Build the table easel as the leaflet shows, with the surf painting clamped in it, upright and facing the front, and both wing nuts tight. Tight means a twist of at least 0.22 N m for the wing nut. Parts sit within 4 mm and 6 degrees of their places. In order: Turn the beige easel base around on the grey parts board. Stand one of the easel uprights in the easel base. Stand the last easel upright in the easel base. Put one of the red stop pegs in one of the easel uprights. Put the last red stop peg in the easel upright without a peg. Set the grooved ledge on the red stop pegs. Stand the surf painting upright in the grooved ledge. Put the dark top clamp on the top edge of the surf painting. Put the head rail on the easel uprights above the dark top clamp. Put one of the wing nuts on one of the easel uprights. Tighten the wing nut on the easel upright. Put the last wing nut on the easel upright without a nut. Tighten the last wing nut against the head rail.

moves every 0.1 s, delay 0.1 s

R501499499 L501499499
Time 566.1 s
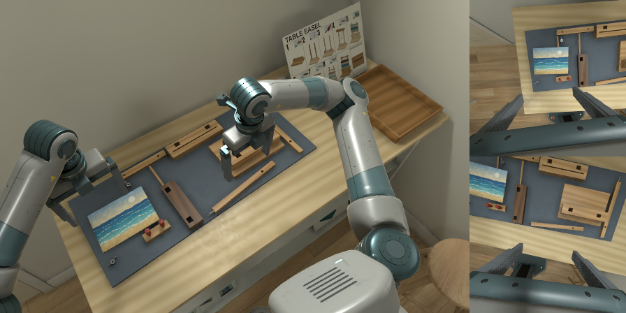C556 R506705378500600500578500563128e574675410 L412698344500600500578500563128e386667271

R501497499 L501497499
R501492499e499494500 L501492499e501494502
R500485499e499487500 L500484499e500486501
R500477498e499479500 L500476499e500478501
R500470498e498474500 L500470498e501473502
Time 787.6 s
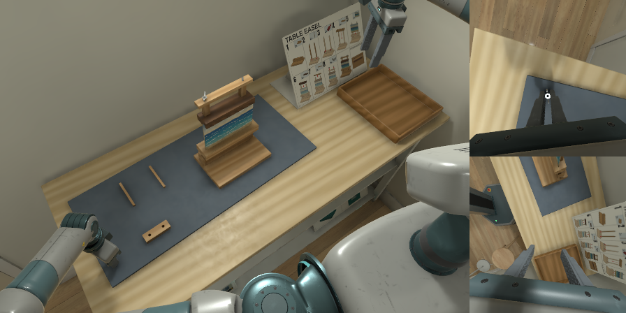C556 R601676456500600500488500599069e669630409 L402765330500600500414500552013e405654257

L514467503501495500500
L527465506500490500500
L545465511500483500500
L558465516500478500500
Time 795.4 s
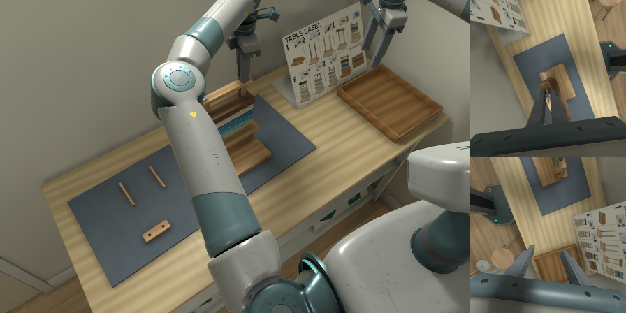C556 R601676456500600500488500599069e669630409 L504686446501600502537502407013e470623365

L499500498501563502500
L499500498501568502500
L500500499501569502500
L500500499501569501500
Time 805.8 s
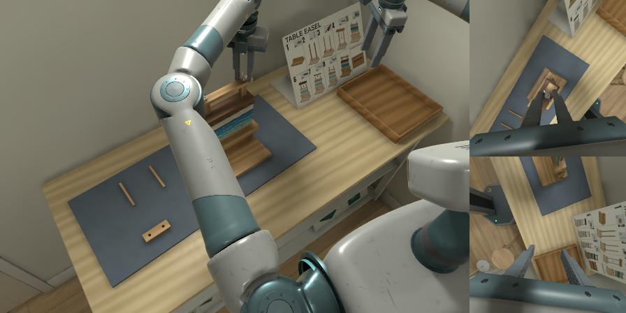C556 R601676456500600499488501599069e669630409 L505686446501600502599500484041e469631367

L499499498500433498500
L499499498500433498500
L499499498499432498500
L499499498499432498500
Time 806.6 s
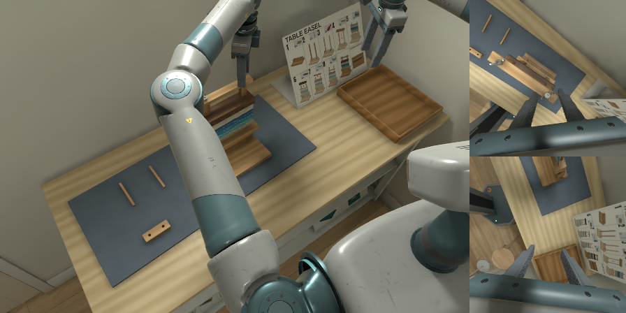C556 R601676456500600499488501599069e669630409 L505686446501600502508498600054e469629367

L499499498499432498500
L499499498499433499500
L500499498499433499500
L500499498500433499500
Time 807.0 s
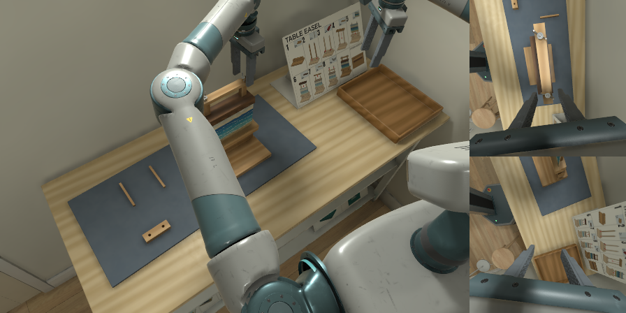C556 R601676456500600500488500599069e669630409 L504686446501600502432499573054e469628367

L500499498500435498500
L499499498500447498500
L499499498500462499500
L499499498500473500500
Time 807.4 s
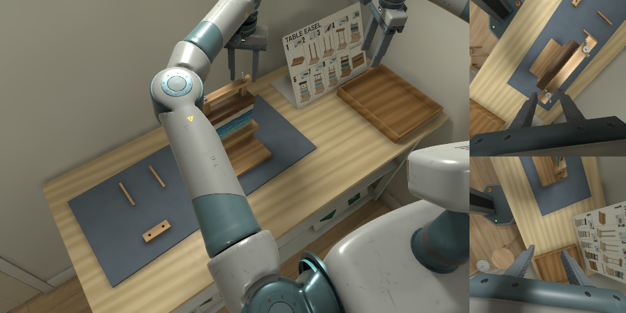C556 R601676456500600499488501599069e669630409 L505686446501600502400501508054e469627366

L500499498500477500500
L500498498500478499500
L499498498500475499500
L499499498500462499500
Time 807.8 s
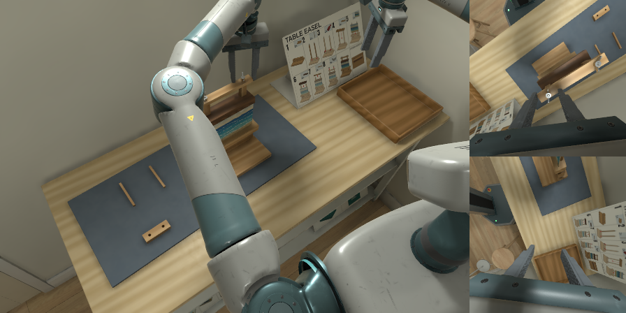C556 R601676456500600499488501599069e669630409 L505686446501600502402501479054e469627366

L499499498500448499500
L500499498500438499500
L500499498499434498500
L500499498499432498500
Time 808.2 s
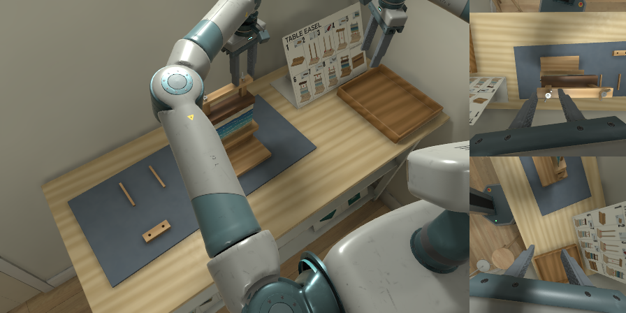C556 R601676456500600499488501599069e669630409 L505686446501600503434502425054e469626366

L499499498499432498500
L499499498500432499500
L499499498500432499500
L499499498500432498500
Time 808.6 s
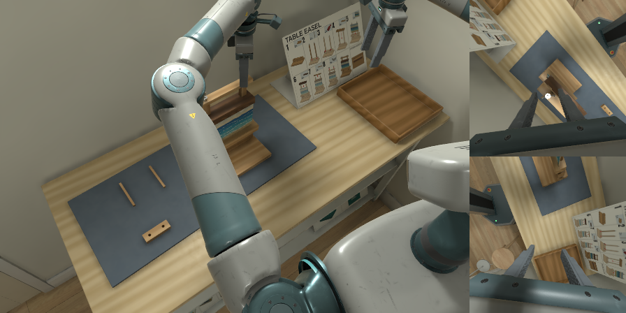C556 R601676456500600499488501599069e669630409 L505686446501600502511502401054e470624366

L499499498499436498460
L499499498499457498460
L499499498500483500466
L500499498500517501500
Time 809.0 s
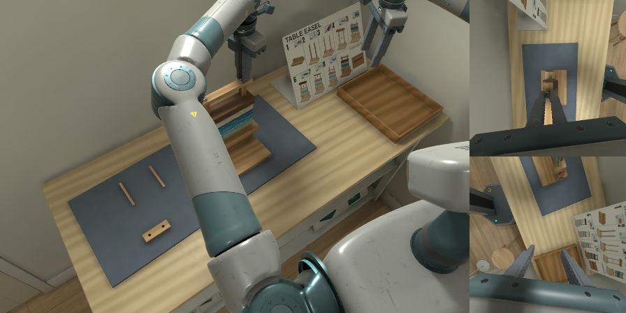C556 R601676456500600499488501599069e669630409 L504686446501600502571501429013e470622365

L500500498501543501500
L500500498501560501500
L499500498501567501500
L499500498501569502500
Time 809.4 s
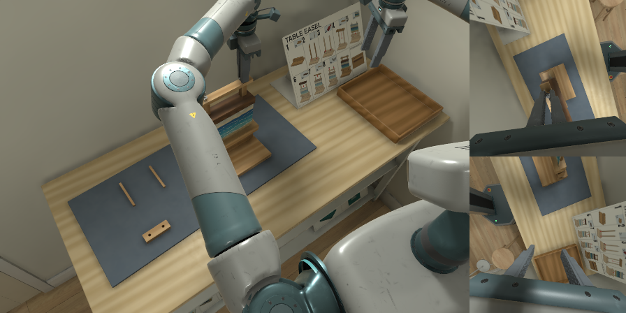C556 R601676456500600499488501599069e669630409 L505686446501600502528502404012e470623366

L499500499501568502500
L499500499501568502500
L500500499501565501500
L500500499501553501500
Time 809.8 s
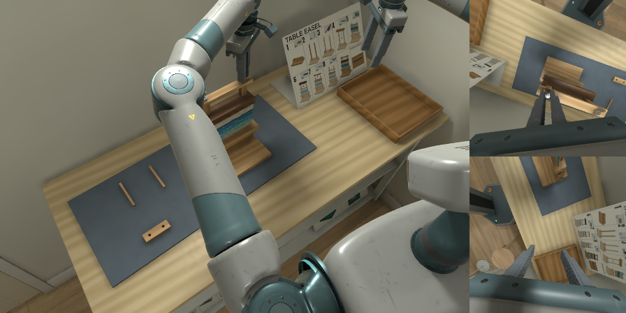C556 R601676456500600499488500599069e669630409 L504686446501600502447502415012e470625366

L500500499501538501500
L500500498501528500500
L500500498501524500500
L499500499501523500500
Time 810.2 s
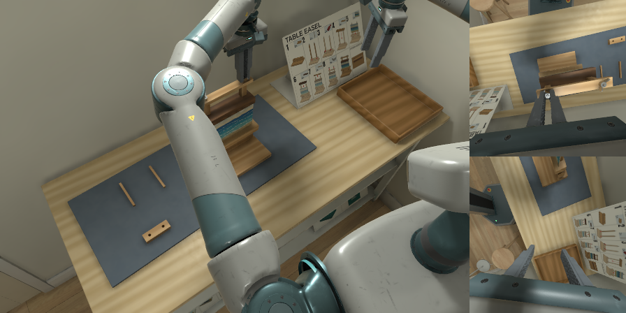C556 R601676456500600500488500599069e669630409 L504686446501600502414501450012e470627366

L499500499501525500500
L499500499501537500500
L500500499501552501500
L500500499501563501500
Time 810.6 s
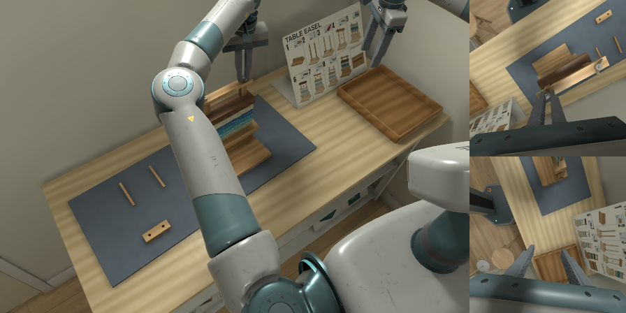C556 R601676456500600499488501599069e669630409 L504686446501600502401501485012e470627366

L500500498502567501500
L500500498502568501500
L500500498501568501500
L500500499501569501500
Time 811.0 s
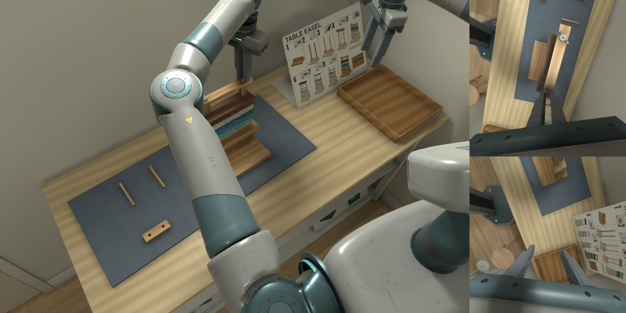C556 R601676456500600499488501599069e669630409 L504686446501600502421499562012e469629366

L500500499501569502500
L500500499501569502500
L500500498501568502500
L500500498501568501500
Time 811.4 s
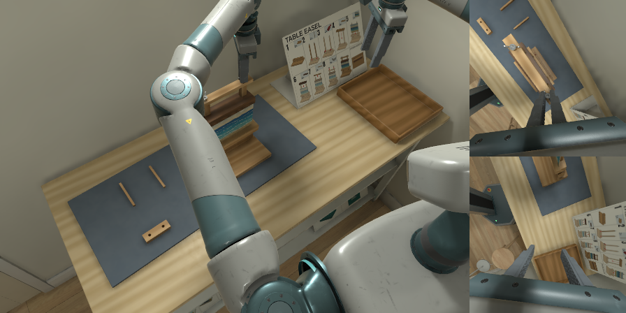C556 R601676456500600500488500599069e669630409 L504686446501600502494498600012e469630367

L500500498501568501500
L500500499501568501500
L500500499501568501500
L500500499501568502500
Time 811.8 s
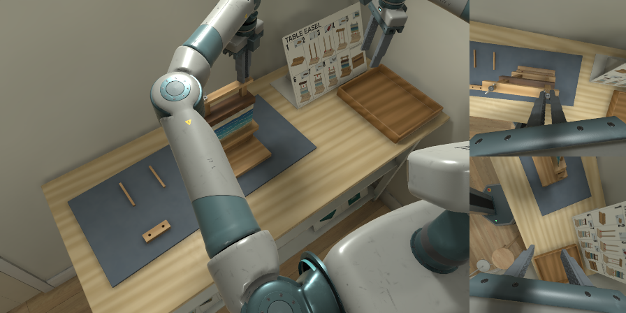C556 R601676456500600499488501599069e669630409 L504686446501600502570498572012e469631367

L500500498501568502500
L500500498501567501500
L499500498501562501500
L499500499501543500500
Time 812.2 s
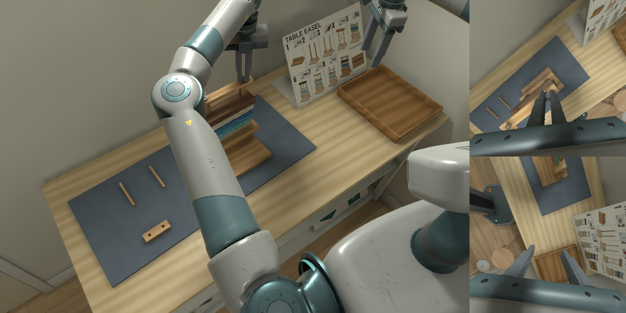C556 R601676456500600500488500599069e669630409 L505686446501600502600499497012e469632367

L499500499501522500500
hold
hold
hold
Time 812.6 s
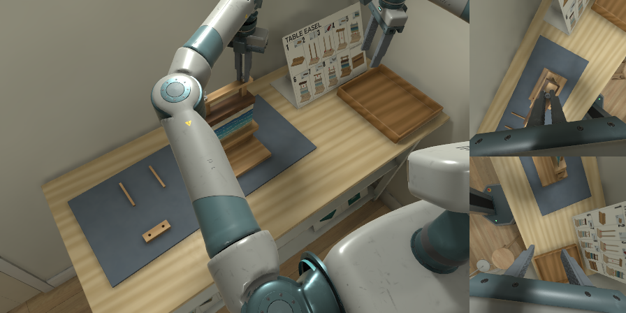C556 R601676456500600500488500599069e669630409 L504686446501600502595500469012e469632367

L500499498500476499540
L500499498500453499540
L500499498500436498540
L499498498500433498513
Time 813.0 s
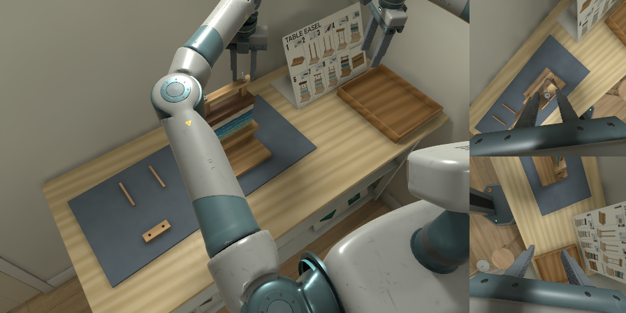C556 R601676456500600499488501599069e669630409 L505687446501600502600499502053e469632367

L499498498500432498500
L499499498499432499500e505497501
L499499498499432499500
L500499498499432498500
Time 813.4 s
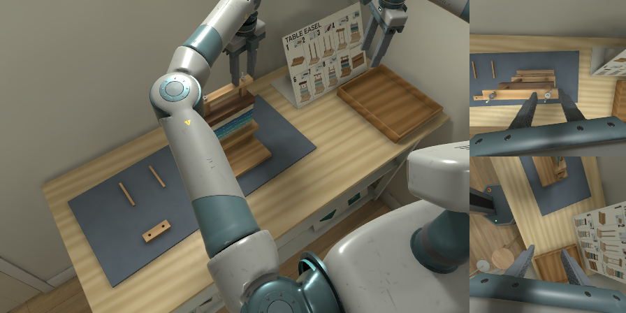C556 R601676456500600500488500599069e669630409 L504686446501600502565498576054e469631367

L500499498500433498500
L499499498500433498500
L499499498500432498500
L499499498500432498500
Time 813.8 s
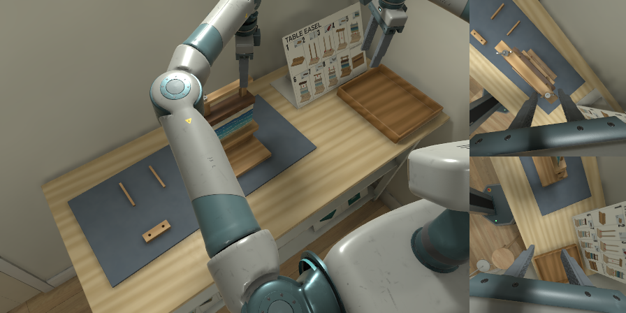C556 R601676456500600499488501599069e669630409 L504686446501600502488498599054e469630367

L500499498500432498500
L500499498499433498500
L500499498499432498500
L500499498499432499500
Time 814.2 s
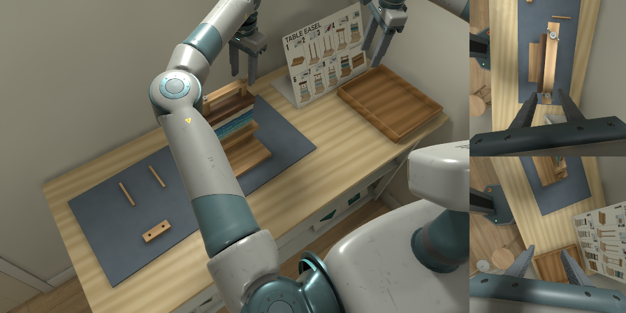C556 R601676456500600499488501599069e669630409 L505686446501600502419500558054e469629367

L499499498500432499500
L499499498500433499500e505494501
L499499498500433498500
L499499498500432498500
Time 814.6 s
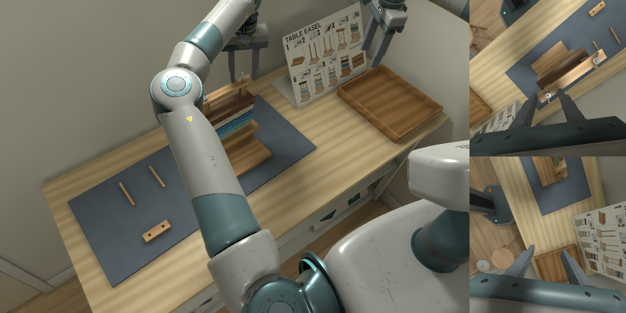C556 R601676456500600499488501599069e669630409 L505686446501600503402501479054e469628366

L499499498499432498500
L499499498499435498500
L500499499500448499500
L500499498500462499500
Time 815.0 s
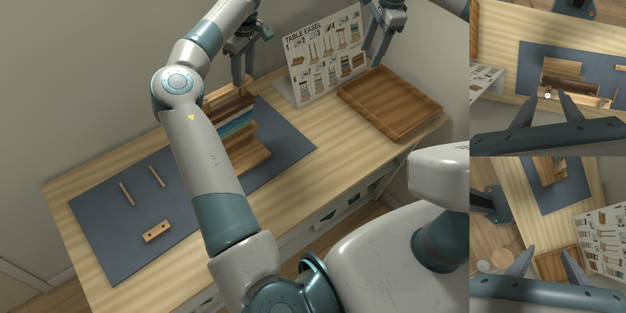C556 R601676456500600499488501599069e669630409 L504686446501600502448503414054e469625366

L500499498500473499500
L499499498500477499500
L499499498500478500500
L499499498500475500500
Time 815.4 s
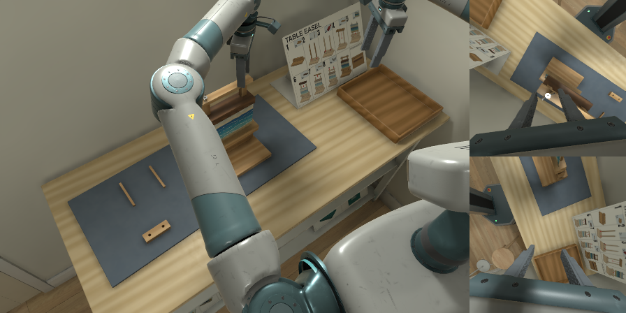C556 R601676456500600499488501599069e669630409 L504686446501600503482503402054e469625366

L500499498499463499500
L500499498499448498500
L499499498499437498500
L499499498500437499460
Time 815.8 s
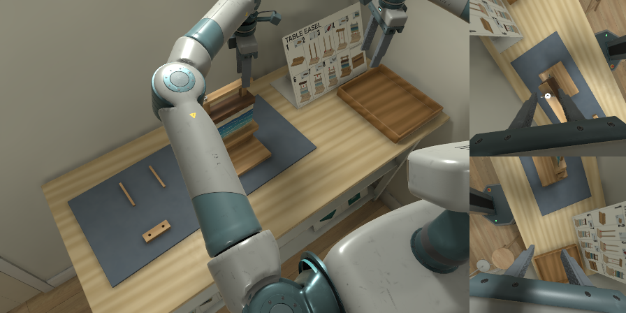C556 R601676456500600499488501599069e669630409 L505687446501600502531502405054e470624366

L499498498500456499460
L500498498500483500466
L500499498500517500500
L500500498500544501500
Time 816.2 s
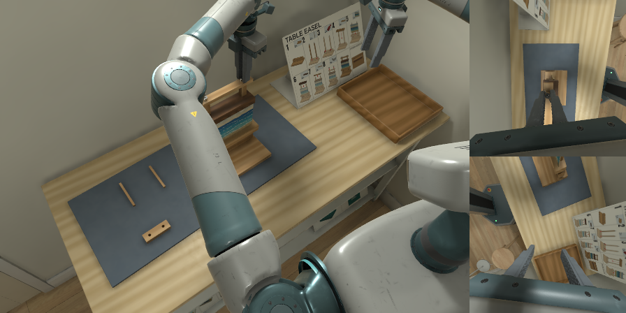C556 R601676456500600499488501599069e669630409 L505686446501600502569501428014e470622365

L499500498501560501500
L499500498501566501500
L499500498501568502500
L499500498501566502500
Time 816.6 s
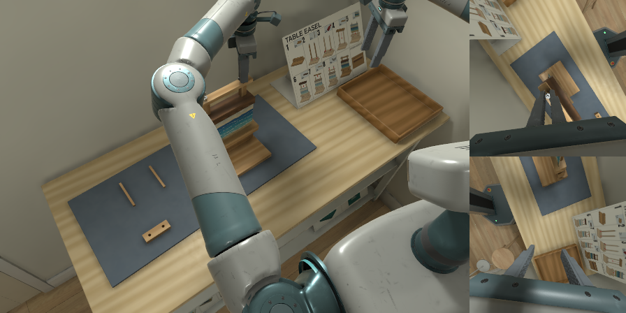C556 R601676456500600500488500599069e669630409 L505686446501600502506502400012e470624366

L499500498501553501500
L499500499501538501500
L499500499501527501500
L500500499501524501500
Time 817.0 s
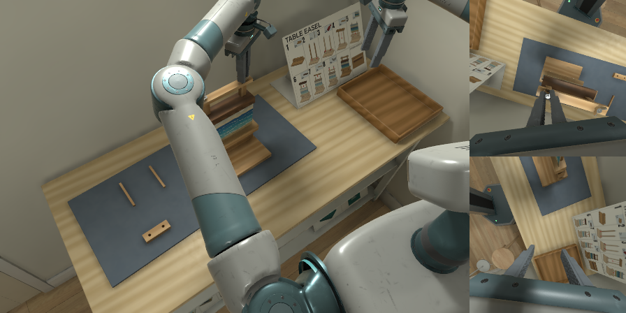C556 R601676456500600499488500599069e669630409 L504686446501600502447502415012e470626366

L500500499501523500500
L500500499501523500500
L500500499501522500500
L500500499501522500500
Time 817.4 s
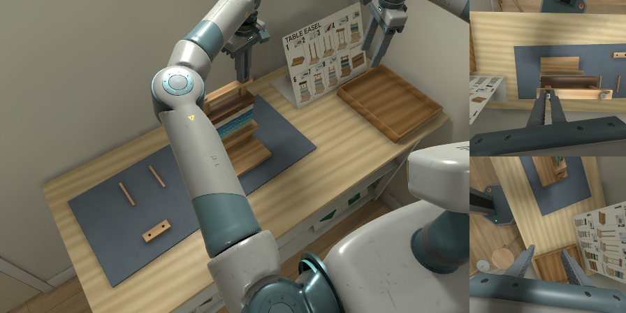C556 R601676456500600500488500599069e669630409 L504686446501600502425502433012e470626366

L500500499501522500500
L500500499501523500500
L500500499501523500500
L500500499501525500500
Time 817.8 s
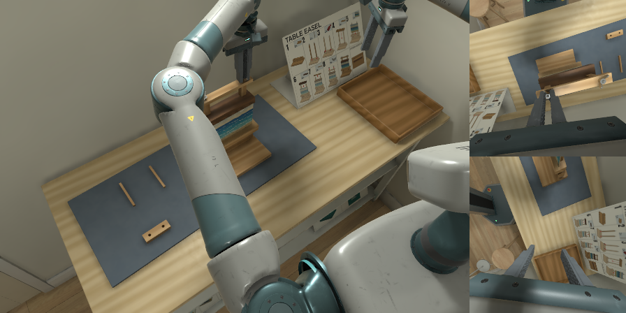C556 R601676456500600500488500599069e669630409 L504686446501600502410501456012e470627366

L500500499501538501500
L500500499501552501500
L501500499501563501500
L501500499501565501500
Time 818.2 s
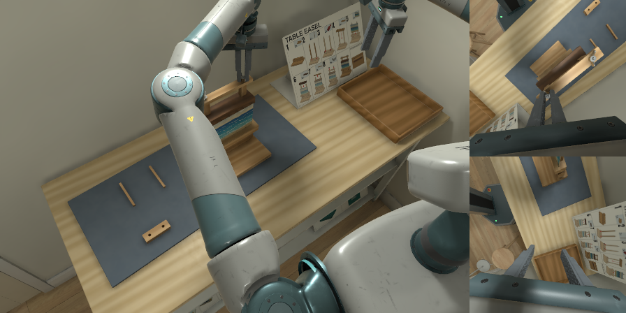C556 R601676456500600499488501599069e669630409 L504686446500600502400500505012e470628367

L501500499501553500500
L501500499501538500500
L500500499501527500500
L500500499501524500500
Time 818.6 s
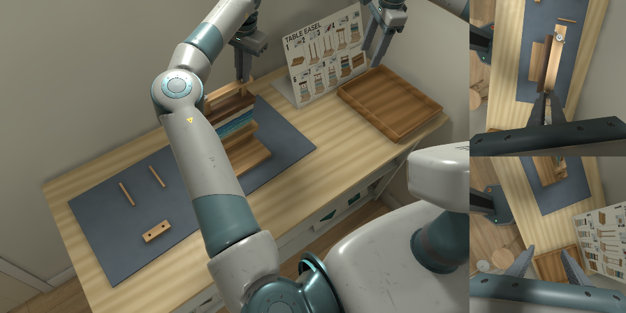C556 R601676456500600500488500599069e669630409 L504686446500600502421499561012e469629367

L500500499501523500500
L500500498501525500500
L501500498501538500500
L501500498501550501500
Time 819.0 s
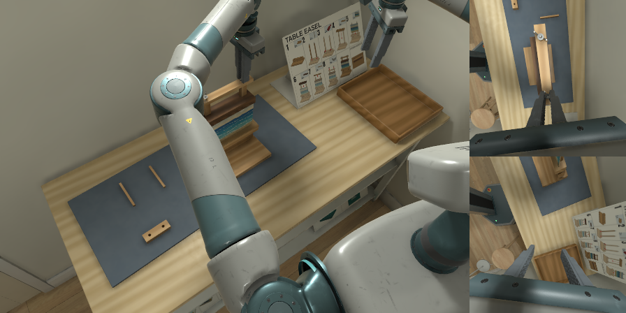C556 R601676456500600499488501599069e669630409 L504686446501600502443498582012e469629367

L501500499500548501500
L500500499500537501500
L500500499500527500500
L500500498501524500500
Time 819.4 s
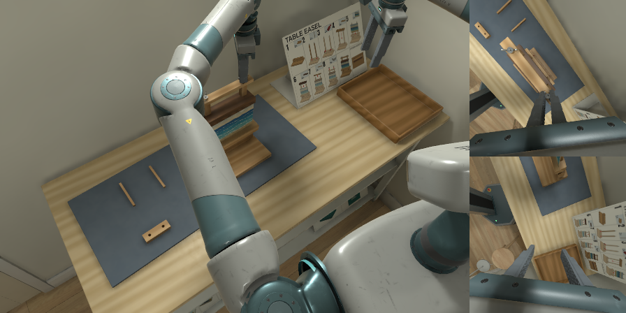C556 R601676456500600499488501599069e669630409 L504686446501600502493498600012e469630367

L500500498501523500500
L500500498501525500500
L500500499501538501500
L500500499501553501500
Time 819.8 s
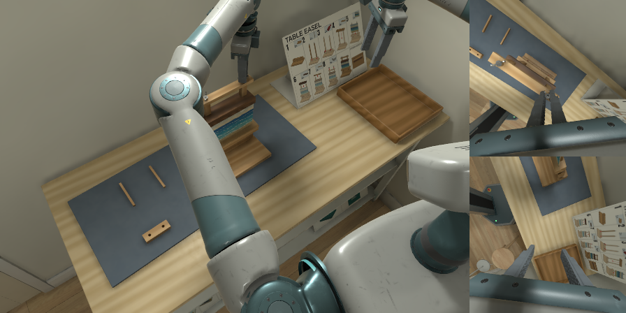C556 R601676456500600499488501599069e669630409 L504686446501600502523498597012e469630367

L501500498501563501500
L501500498501567501500
L500500498501568502500
L500500498501568502500
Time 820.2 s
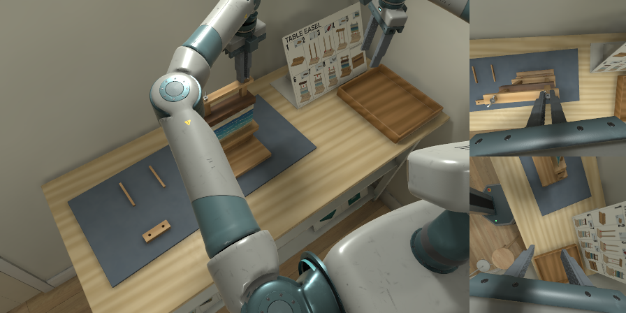C556 R601676456500600499488501599069e669630409 L504686446501600502584498555012e469631367

L500500498501565502500
L500500498501559501500
L500500498500541501500
hold
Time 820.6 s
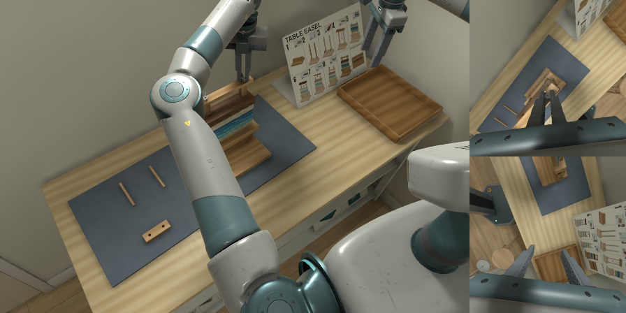C556 R601676456500600500488500599069e669630409 L504686446501600502598499482012e469632367

hold
hold
hold
L500500498500479499540
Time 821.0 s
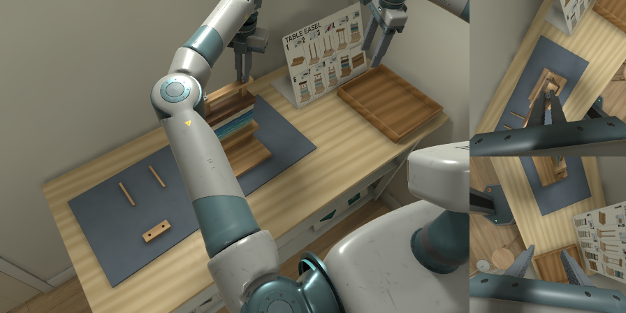C556 R601676456500600500488500599069e669630409 L504686446501600502596500471012e469632367

L500500498500457499540
L499500498500441498538
L499498498500438498500
L499498498500438498500
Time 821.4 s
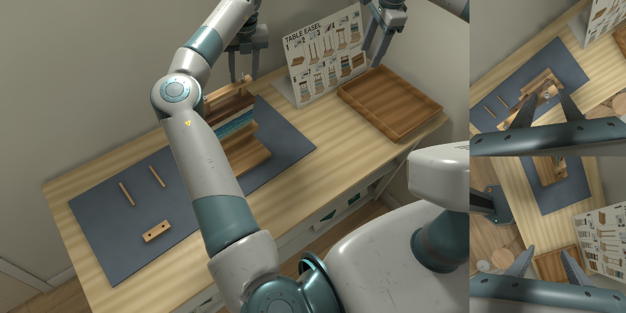C556 R601676456500600499488501599069e669630409 L505687446501600502598499521054e469632367

L499498498499438499500
L499499498499437499500
L500499498499437498500
L500499498500437498500e503496501
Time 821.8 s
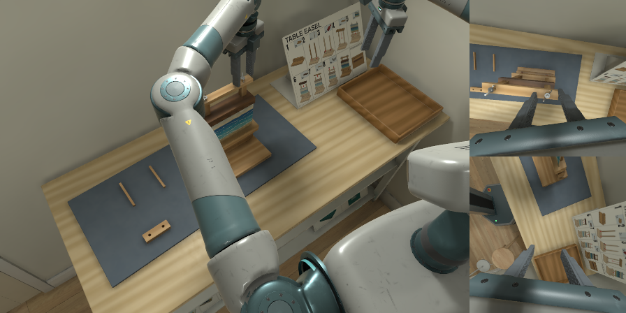C556 R601676456500600500488500599069e669630409 L504687446501600502556498583054e469631367

L499499498500438498500
L499499498500438498500
L499499498500438498500
L500499498499438498500
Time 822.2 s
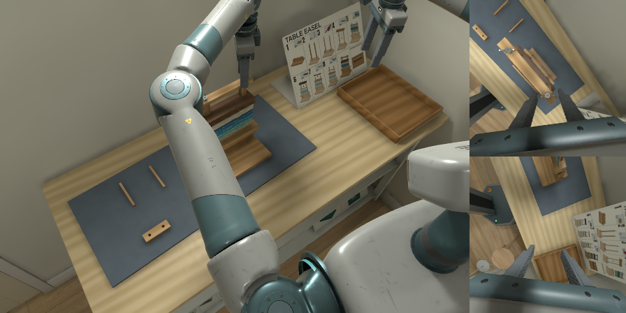C556 R601676456500600500488500599069e669630409 L504687446501600502483498598054e469630367

L500499498499441499460
L500499498500460499460
L499499498500485500460
L498499499501518500490
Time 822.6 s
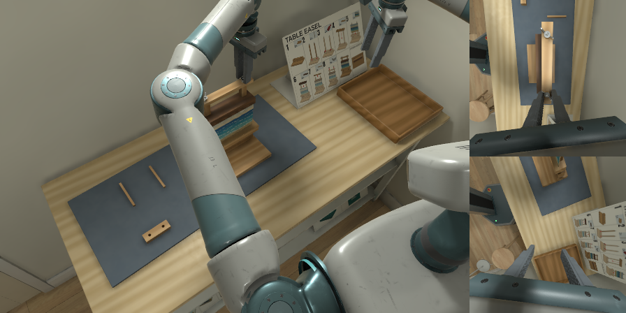C556 R601676456500600499488501599069e669630409 L505687446501600502429499570013e469629367

L498499499501543501494
L498499500501560501494
L498499500501563502494
L498499500501549502500
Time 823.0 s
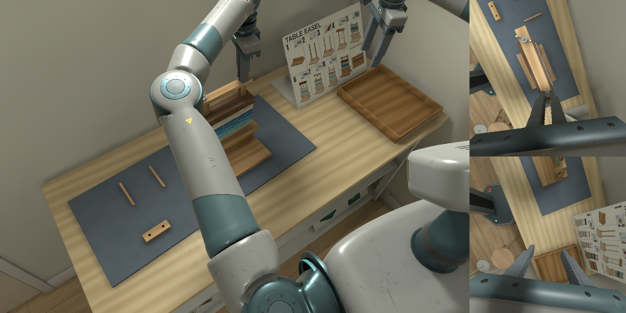C556 R601676456500600499488501599069e669630409 L504687447501600502472498596013e469629367

L498499499501530501500
L498499499500517501500
L499499499500513501500
L499499499501512501500
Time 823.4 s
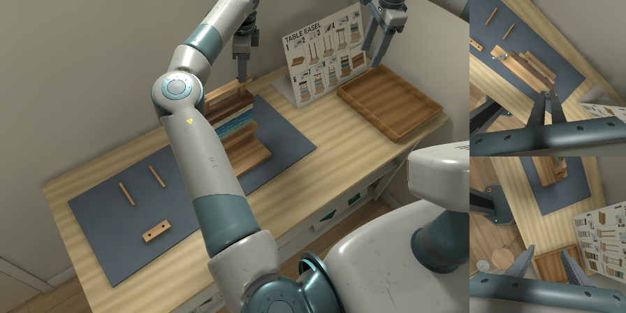C556 R601676456500600500488500599069e669630409 L504687447501600502510498599013e469630367

L499499499501512501500
L498499499501512500500
L498499499501512500500
L499499500501511500500
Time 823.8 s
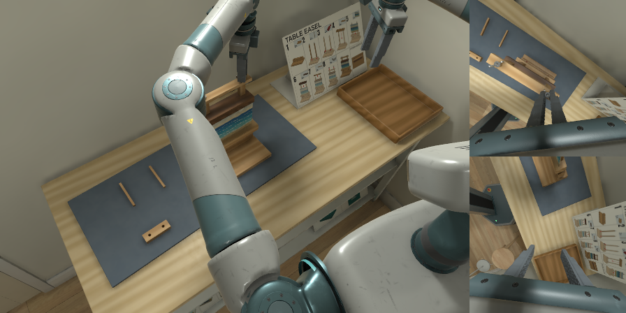C556 R601676456500600500488500599069e669630409 L504687447501600502524498597013e470630367

L499499500501511501500
L499499499501512501500
L499499499501512501500
L499499499501512500500
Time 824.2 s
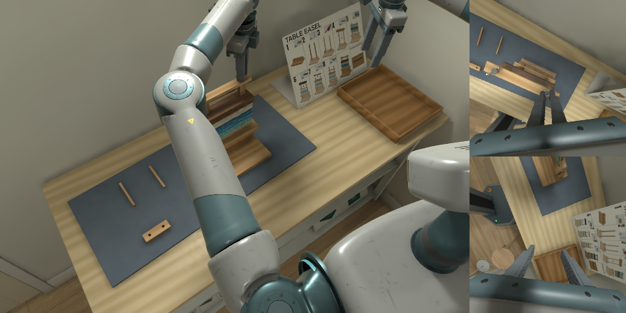C556 R601676456500600500488500599069e669630409 L504687447501600502537498593013e470630367

L499499499501512500500
L499499499501513500500
L499499499501513500500
L499499500501512500500
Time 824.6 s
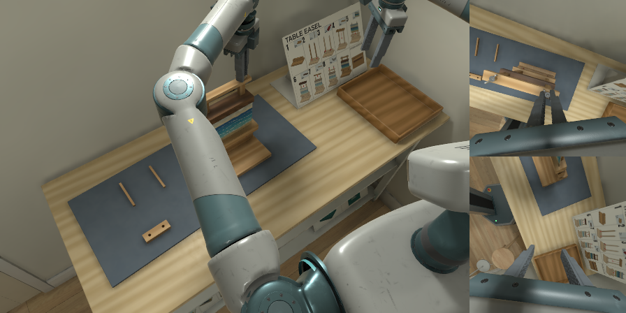C556 R601676456500600499488501599069e669630409 L503687447501600502549498587013e470630367

L499499500501512500500
L499499498500500500500
hold
hold
